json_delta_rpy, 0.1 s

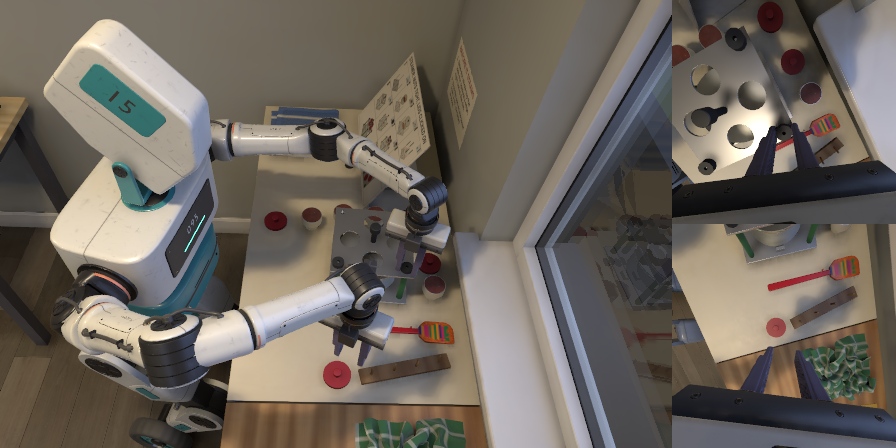R 520 -121 192, 0 0 -100, 98 -17 0, 40. L 596 146 154, 0 0 -100, 99 -13 0, 27. Base. Camera 558 -571 1172, -12 61 -78, 97 25 5

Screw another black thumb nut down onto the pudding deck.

{"left": {"position": {"x": 0.0, "y": 0.2, "z": -0.4}, "rotation": {"roll": -0.1, "pitch": -0.2, "yaw": -9.3}, "grip": 0.00}}
